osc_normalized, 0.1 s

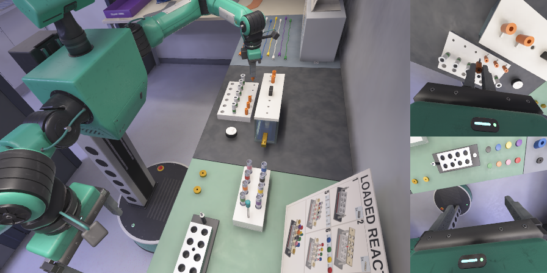R 381 -479 321, 0 0 -100, 0 -100 0, 110. L 545 324 162, 0 0 -100, 31 -95 0, 14. Base. Camera 680 -546 748, -30 61 -74, 95 28 -15

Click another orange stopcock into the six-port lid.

[0.000, 0.000, 0.000, 0.000, 0.000, 0.000, -1.00, 0.017, -0.015, 0.030, 0.004, 0.002, 0.192, 1.00, 0.000, 0.000, 0.000]
